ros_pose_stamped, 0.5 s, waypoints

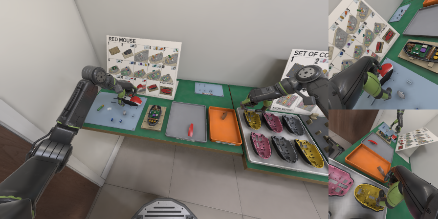R 502 -402 64, 0 -1 -100, 28 96 -1, 17, tips 17 25 106, 17 70 107, 6 43 74, -9 40 66, -21 39 60. L 589 180 54, 0 1 -100, -80 61 1, 38, tips 16 -7 121, 16 -78 110, 6 -43 74, -10 -40 66, -22 -39 59. Base. Head 0 48. Camera 102 -2 522, 67 0 -74, 0 -100 0
right_pose: {position: {x: 0.5015, y: -0.4024, z: 0.0638}, orientation: {x: -0.140, y: -0.990, z: 0.004, w: 0.001}}
right_gripper: {position: 0.0169}
right_thumb: {thumb_x: 0.0170, thumb_y: 0.0247, thumb_z: 0.1064}
right_index: {index_x: 0.0169, index_y: 0.0697, index_z: 0.1074}
right_middle: {middle_x: 0.0063, middle_y: 0.0434, middle_z: 0.0741}
right_ring: {ring_x: -0.0095, ring_y: 0.0401, ring_z: 0.0660}
right_little: {little_x: -0.0210, little_y: 0.0392, little_z: 0.0597}
left_pose: {position: {x: 0.5893, y: 0.1801, z: 0.0540}, orientation: {x: -0.444, y: 0.896, z: 0.006, w: 0.002}}
left_gripper: {position: 0.0385}
left_thumb: {thumb_x: 0.0158, thumb_y: -0.0072, thumb_z: 0.1210}
left_index: {index_x: 0.0162, index_y: -0.0780, index_z: 0.1104}
left_middle: {middle_x: 0.0060, middle_y: -0.0435, middle_z: 0.0744}
left_ring: {ring_x: -0.0099, ring_y: -0.0402, ring_z: 0.0658}
left_little: {little_x: -0.0215, little_y: -0.0389, little_z: 0.0593}
base: {forward: 0.0000, left: 0.0000, turn_left: 0.000}
head: {pan: -0.002, tilt: 0.836}

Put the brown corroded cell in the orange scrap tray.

right_pose: {position: {x: 0.5019, y: -0.4025, z: 0.0637}, orientation: {x: -0.140, y: -0.990, z: 0.004, w: 0.001}}
right_gripper: {position: 0.0170}
right_thumb: {thumb_x: 0.0171, thumb_y: 0.0249, thumb_z: 0.1069}
right_index: {index_x: 0.0168, index_y: 0.0705, index_z: 0.1077}
right_middle: {middle_x: 0.0063, middle_y: 0.0434, middle_z: 0.0735}
right_ring: {ring_x: -0.0095, ring_y: 0.0401, ring_z: 0.0653}
right_little: {little_x: -0.0208, little_y: 0.0392, little_z: 0.0601}
left_pose: {position: {x: 0.5663, y: 0.1790, z: 0.0518}, orientation: {x: -0.276, y: 0.961, z: 0.002, w: 0.002}}
left_gripper: {position: 0.0185}
left_thumb: {thumb_x: 0.0162, thumb_y: -0.0256, thumb_z: 0.1064}
left_index: {index_x: 0.0183, index_y: -0.0623, index_z: 0.1034}
left_middle: {middle_x: 0.0060, middle_y: -0.0435, middle_z: 0.0714}
left_ring: {ring_x: -0.0099, ring_y: -0.0402, ring_z: 0.0638}
left_little: {little_x: -0.0205, little_y: -0.0389, little_z: 0.0573}
base: {forward: -0.0002, left: 0.0005, turn_left: 0.000}
head: {pan: -0.005, tilt: 0.834}
